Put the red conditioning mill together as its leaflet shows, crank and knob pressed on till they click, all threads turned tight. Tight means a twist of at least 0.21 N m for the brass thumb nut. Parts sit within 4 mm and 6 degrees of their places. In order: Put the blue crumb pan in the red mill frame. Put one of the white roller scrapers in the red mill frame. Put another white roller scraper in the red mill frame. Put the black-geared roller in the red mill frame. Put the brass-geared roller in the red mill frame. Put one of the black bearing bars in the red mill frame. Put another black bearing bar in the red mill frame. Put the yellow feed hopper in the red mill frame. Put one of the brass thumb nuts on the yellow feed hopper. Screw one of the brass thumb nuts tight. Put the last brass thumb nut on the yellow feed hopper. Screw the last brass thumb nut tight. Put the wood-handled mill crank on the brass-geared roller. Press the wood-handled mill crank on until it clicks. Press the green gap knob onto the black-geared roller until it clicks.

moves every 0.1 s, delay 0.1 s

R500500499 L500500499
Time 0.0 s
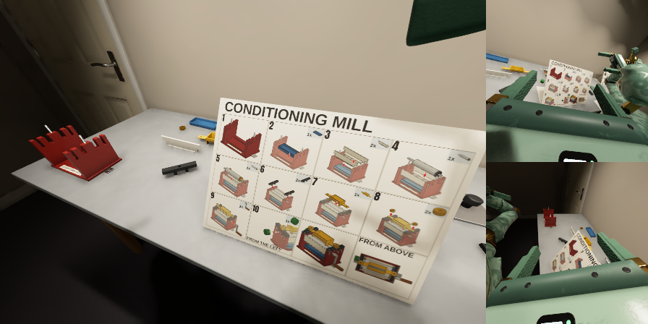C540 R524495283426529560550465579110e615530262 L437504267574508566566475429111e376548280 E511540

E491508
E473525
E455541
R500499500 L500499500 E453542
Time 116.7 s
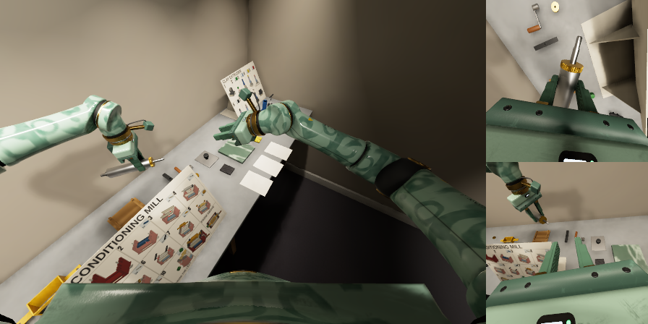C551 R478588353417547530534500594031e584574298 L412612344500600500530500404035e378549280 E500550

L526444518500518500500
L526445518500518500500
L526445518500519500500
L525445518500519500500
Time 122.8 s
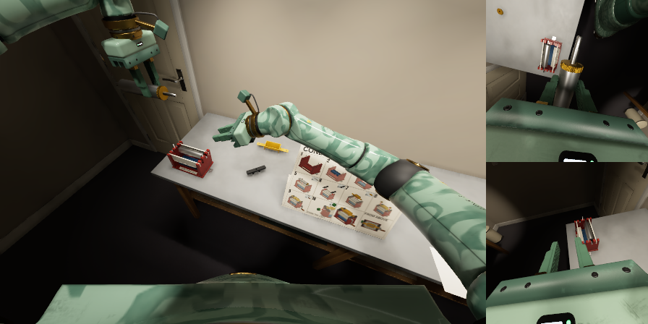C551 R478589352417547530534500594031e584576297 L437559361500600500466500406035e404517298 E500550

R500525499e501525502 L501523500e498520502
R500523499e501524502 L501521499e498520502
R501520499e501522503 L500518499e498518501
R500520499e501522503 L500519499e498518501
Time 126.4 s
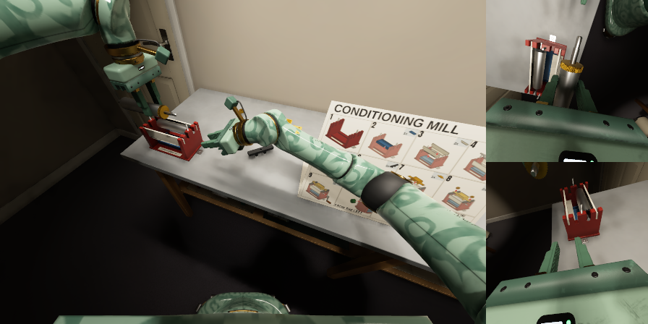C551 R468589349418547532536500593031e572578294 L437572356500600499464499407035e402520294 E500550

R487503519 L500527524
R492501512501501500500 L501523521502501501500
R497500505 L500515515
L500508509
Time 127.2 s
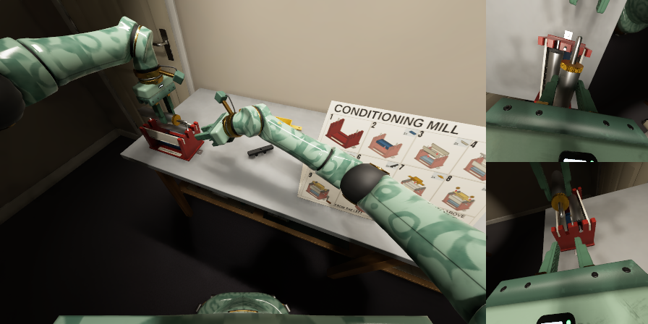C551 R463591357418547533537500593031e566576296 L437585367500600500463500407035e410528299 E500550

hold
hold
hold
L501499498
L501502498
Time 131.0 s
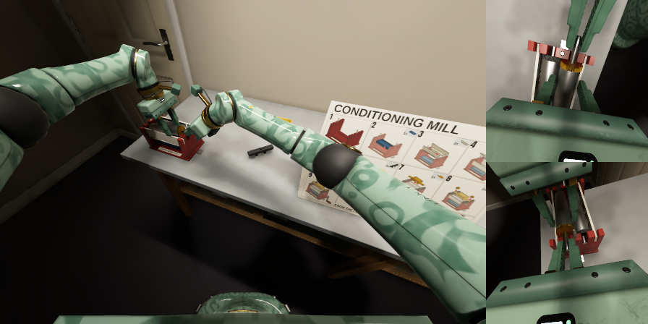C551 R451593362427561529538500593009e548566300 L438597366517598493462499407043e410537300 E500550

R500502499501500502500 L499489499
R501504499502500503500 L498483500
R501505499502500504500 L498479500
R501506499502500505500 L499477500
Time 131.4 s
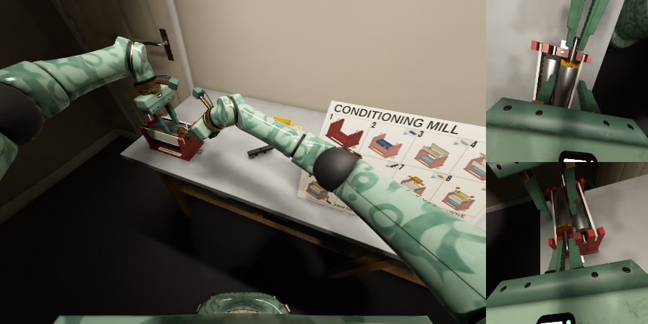C551 R451595362425558531538500593009e549568299 L438591367517598493462500407043e410534300 E500550

R501507499502500505500 L499481500
R501507499502500504500 L499486500
R501507499502500504500 L499492499
R501507499501501504500 L500496499
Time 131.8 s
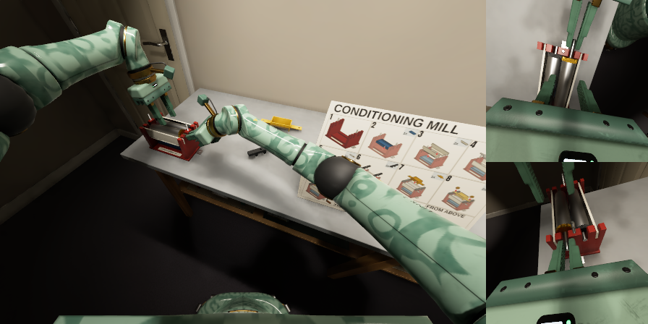C551 R451598362421552532538500593009e550574297 L437585367517598493462499407043e411531300 E500550

R500506499501500504500
R500505499502500503500
R500503499501500503500
R500501499501500502500
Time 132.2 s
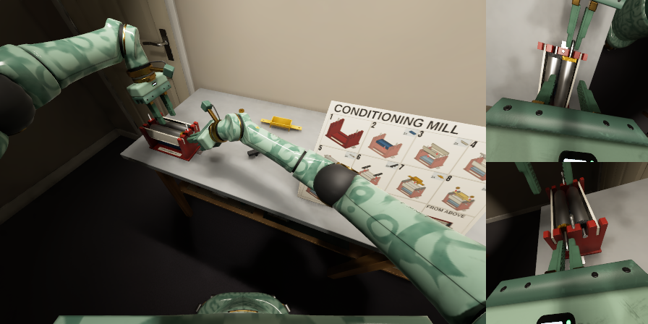C551 R451601362419548533538500593009e551577295 L437585367517598493462499407043e411531300 E500550

R500500499
hold
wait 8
R500499498500500500515
hold
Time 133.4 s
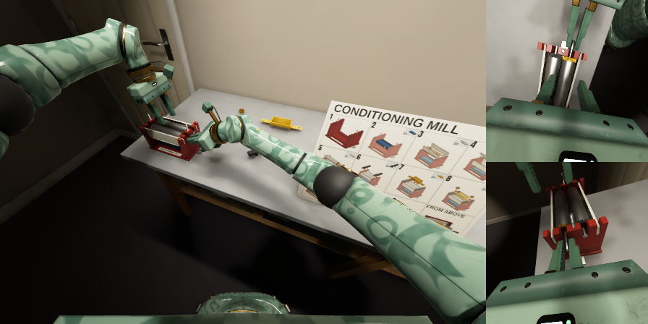C551 R451601362418547533538500593009e551577295 L437585367517598493462499407043e411531300 E500550

hold
hold
R502497499
R506494498
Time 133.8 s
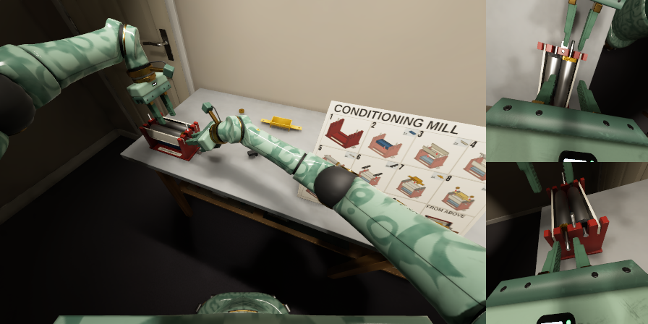C551 R451601361418547533538500593024e551578295 L437585367517598493462499407043e411531300 E500550

R512487495
R520480492
R528472488 L509496498500498498500
R536468485500501501500 L525490496500493493500
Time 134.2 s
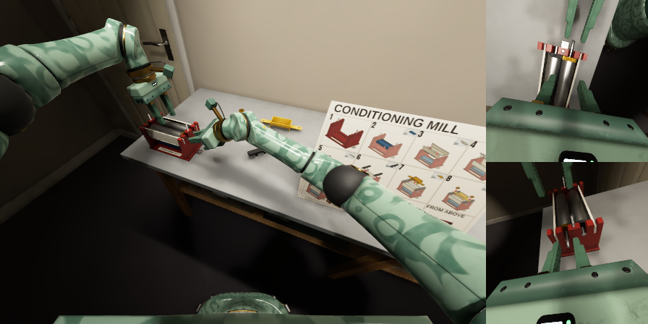C551 R458595359418547534538500592024e562577296 L438585367517598493463499407043e411530300 E500550

R543465482500502501500 L541487494500488487500
R548463480500502501500 L554489493501485483500
R550461479500501501500 L561496493501483480500
R550461479500501502500 L563504492500482479500
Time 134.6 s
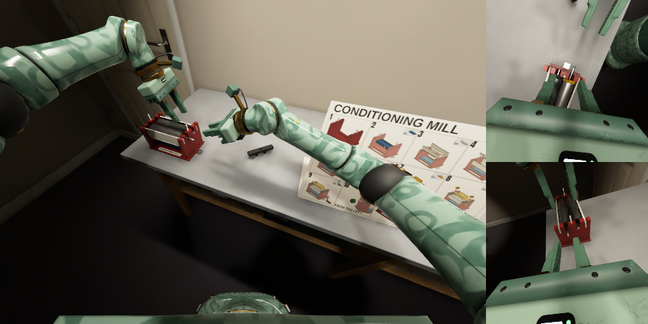C551 R476580351419546536541500591024e583574294 L456581364536593498480505402043e407534299 E500550

R550461478501501502500 L563513492500481479500
R550462478501501501500 L562520493501481479500
R551461479500501501500 L562524493501481479500
R551462480500501501500 L562525493501482479500
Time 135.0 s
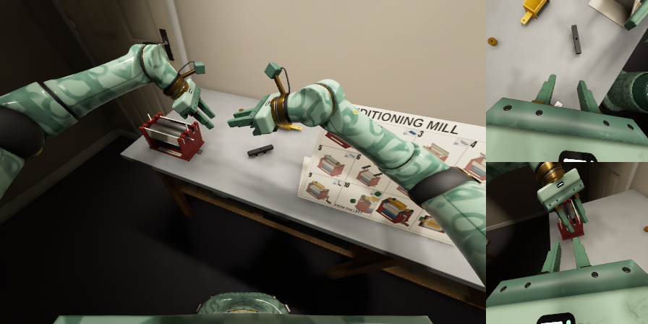C551 R498564342419544539543500590024e603567287 L482587361560579511509507401043e405549297 E500550

R552464481500501501500 L560525494501483479500
R554467484500501501500 L556527495501484481500
R555470488501501502500 L544527497501488486500
R557474492501501502500 L528525500501493492500
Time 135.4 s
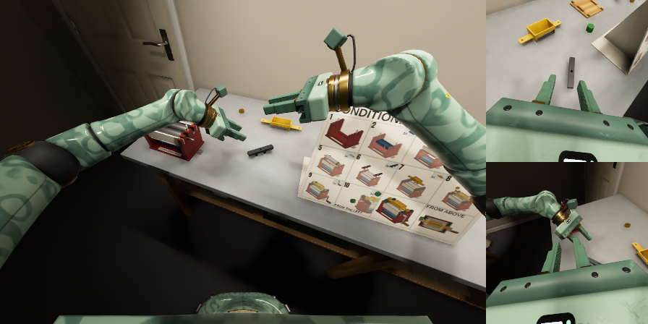C551 R520550335419542541545500589024e619560274 L506598359574561527533501406043e411565296 E500550

R560479497500501501500 L514519501
R562482501500502501500e524489465 L505510501
R563485504501502502500
R565487506
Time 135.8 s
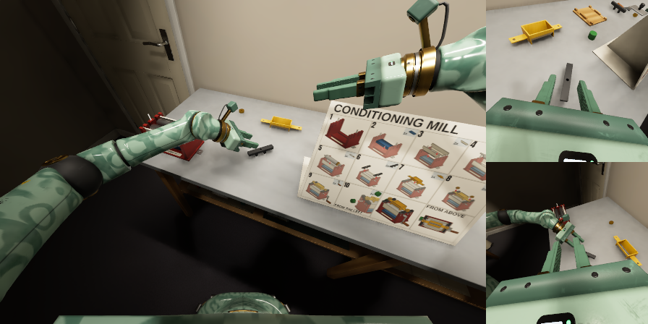C551 R545541334420540544548500588024e630555259 L512604359576558530537500407043e414569296 E500550

R563489507500501502500
R558490507500502502500
R547492506501502501500
R533494504
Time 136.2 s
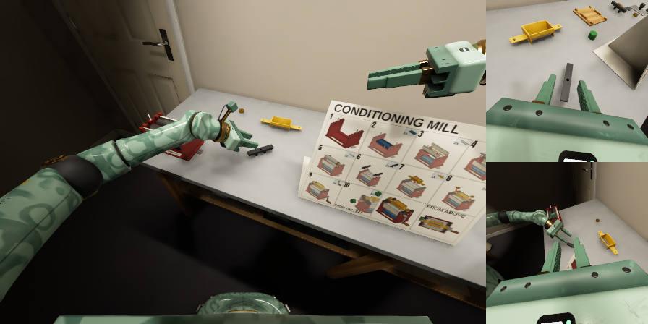C551 R570537337420538546550501587024e634550250 L511604359576557531537500407043e414569296 E500550

R518497502
R507498501
hold
hold
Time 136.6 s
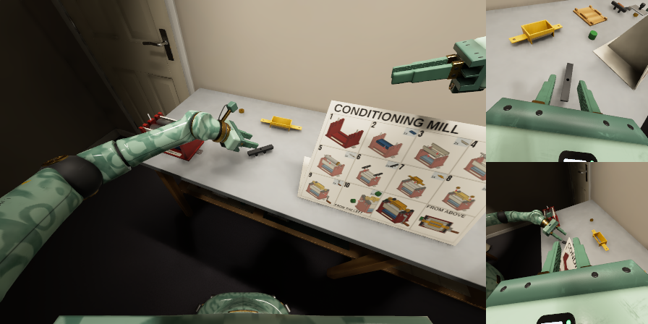C551 R577536338420538547550500586024e634550249 L511604359576558531537500407043e414569296 E500550

hold
hold
hold
R500500500
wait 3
L503503500
L506506500
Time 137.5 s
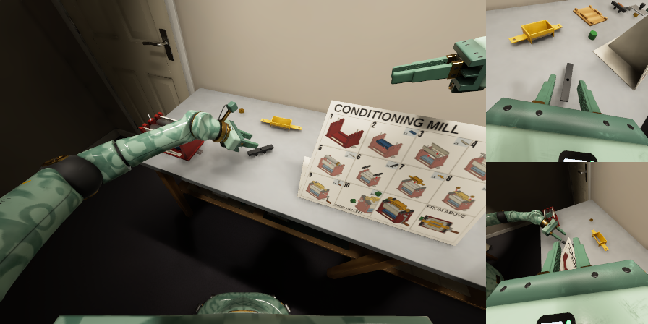C551 R577536338420538547550500586024e634550250 L512605360576557531537500407043e415569296 E500550

L511512500500501500500
L514517501
L514519501
L512517502500500500500
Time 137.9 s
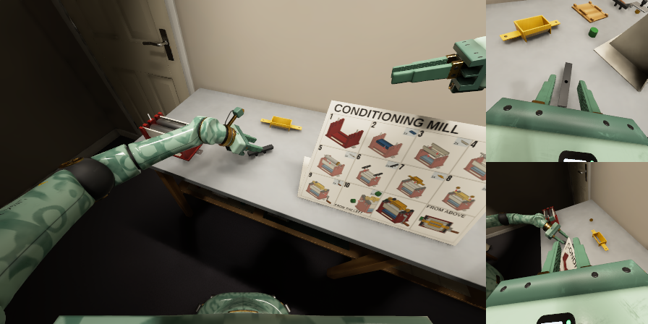C551 R577536338420538547551500586024e634550250 L517611360576557530536500407043e420573296 E500550

L509515502
L506513502
L503509501
L503505501
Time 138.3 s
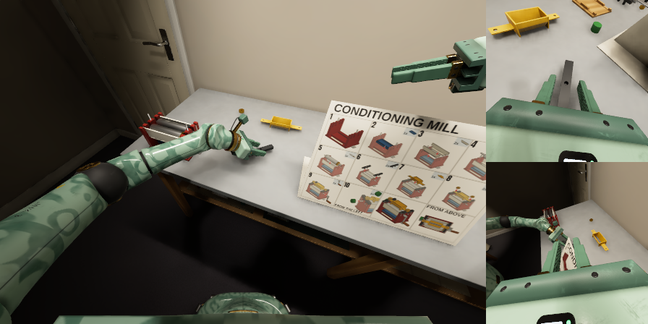C551 R577536338420538547551500586024e634550250 L520617361576557529536500407043e425575296 E500550

hold
hold
hold
hold
L499499499500500500460
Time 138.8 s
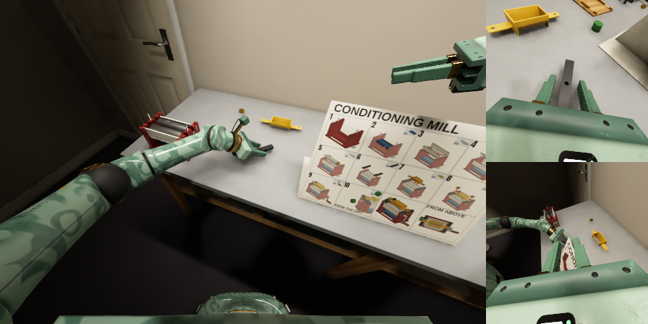C551 R577536338420538547550500586024e634550250 L521618361576557530536500407043e426576296 E500550

L500500499500500500460
L500500500500500500463
hold
hold
hold
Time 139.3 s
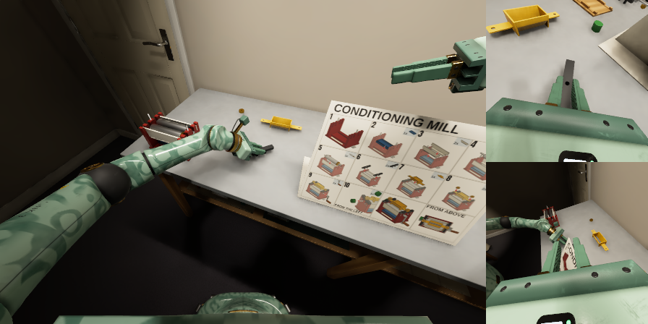C551 R577536338420538547550500586024e634550250 L521618361576557529536500407018e426576296 E500550

L500495499
L499488499
L497478501
L492472502500498500500
L479469504500495500500
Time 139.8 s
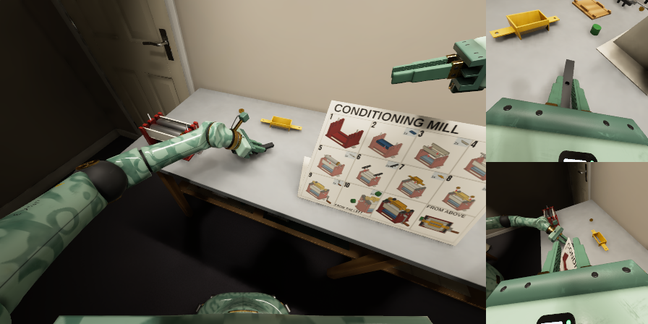C551 R577536338420538547550500586024e634550250 L520611361576558530537500407018e423572297 E500550

L464470507500491500500
L452471510500489499500
L447472511500487499500
L445473511500487500500
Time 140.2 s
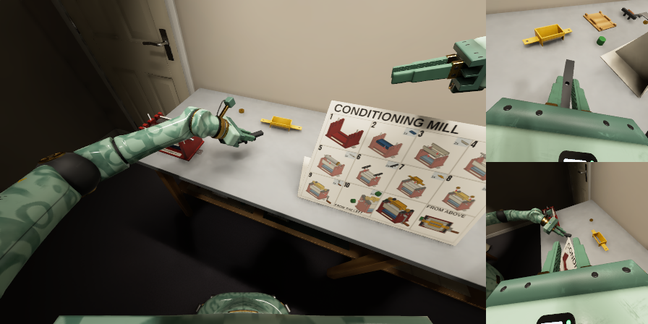C551 R577536338420538547550500586024e634550250 L504599365571557540549500413018e407566294 E500550

L444472511500487500500
L444472512500487500500
L444473512500486500500
L444472512500486500500
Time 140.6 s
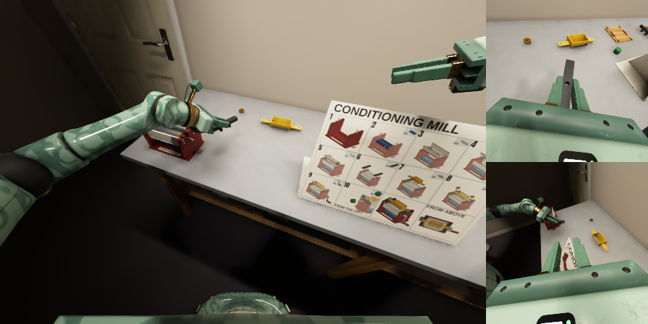C551 R577536338420538547550500586024e634550250 L480588370562557554565500424018e393559288 E500550

L444473511500486500500
L443477511500486500500
L443481511500486500500
L442489511500486500500
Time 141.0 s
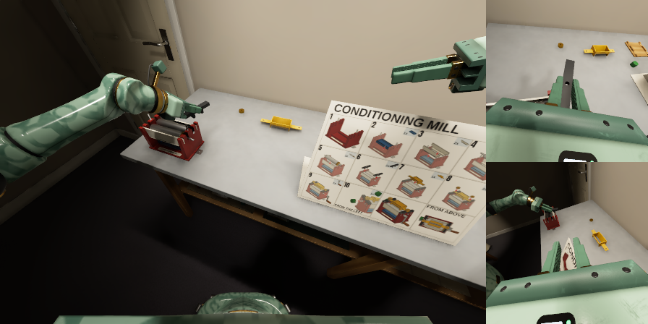C551 R577536338420538547550500586024e634550250 L456578375550557565580500439018e384554281 E500550

L441497511500486500500
L441506511500486500500
L445512510500487501500
L464518506500491501500
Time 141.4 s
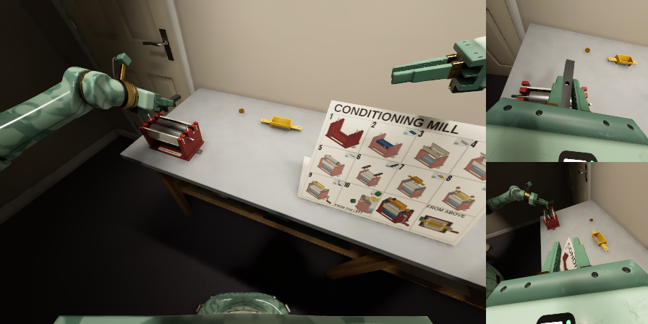C551 R577536338420538547550500586024e634550250 L432578380536557574590500456018e378554275 E500550

L484520502
L496513500
hold
hold
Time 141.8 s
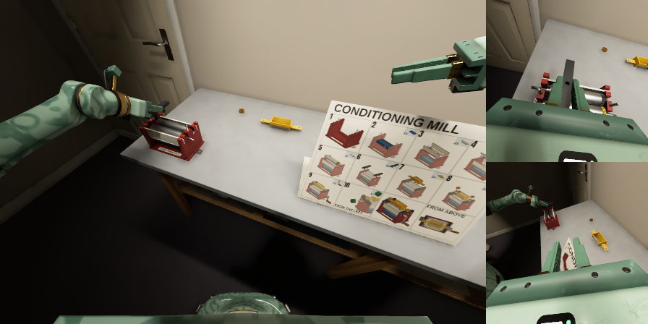C551 R577536338420538547550500586024e634550250 L425584382531558575592500462018e378556274 E500550

hold
hold
L498499500
L496500500
L492500501
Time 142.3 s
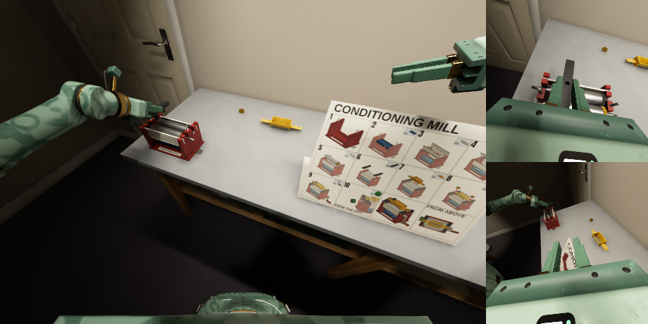C551 R577536338420538547550500586024e634550250 L424584382531558575592500461018e378556274 E500550

L489501501
L487501501
L486502502
L485502502
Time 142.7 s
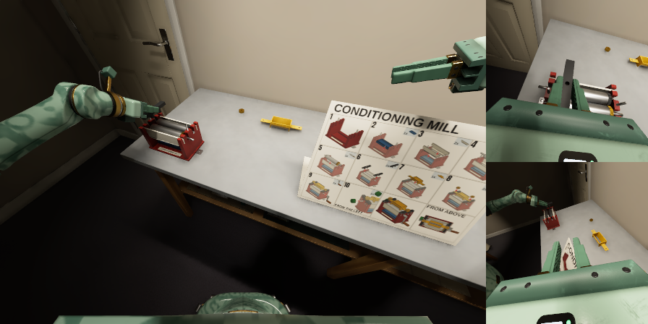C551 R577536338420538547550500586024e634550250 L419585383531558575592500461018e377556273 E500550

L486502502500499499500
L486501501
L488502501
L492503501
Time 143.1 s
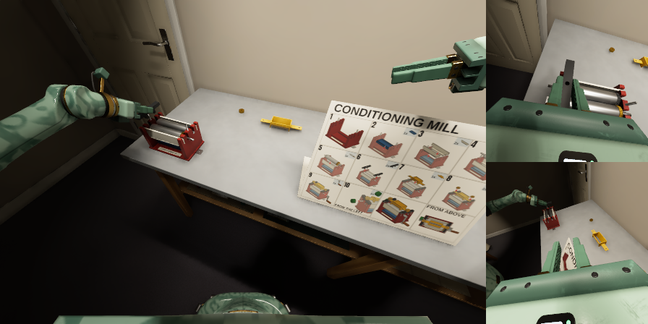C551 R577536338420538547550500586024e634550250 L413586384531558575593499462018e377556272 E500550

L497504500
L499504500
L499505500
L500508499
